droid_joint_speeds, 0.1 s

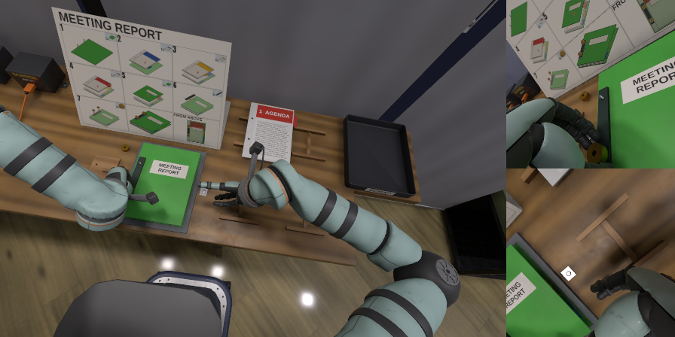R joints 56 65 -53 127 -112 72 -43, 397 -79 117, 0 94 -34, 0 -34 -94, 81, tips 13 -10 103, 18 89 104, 3 90 105. L joints 108 41 -118 131 -158 99 -57, 399 135 45, 0 0 -100, -85 -52 0, 27, tips 13 -19 104, 18 -59 105, 3 -58 105. Torso joints 220. Base. Camera 212 -136 679, 43 -5 -90, 12 -99 12

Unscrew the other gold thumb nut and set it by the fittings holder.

[0.00, 0.00, 0.00, 0.00, 0.00, 0.00, 0.00, 0.00, 0.000, 0.000, 0.000, 0.000, 0.000, 0.000, 0.000, 0.000, 0.000, -0.01, 0.03, 0.02, 0.01, 0.01, -0.02, 0.01, 0.69, 0.005, -0.020, 0.000, 0.000, 0.020, 0.000, 0.000, 0.016, 0.001, 0.000, 0.000, 0.000, 0.00]
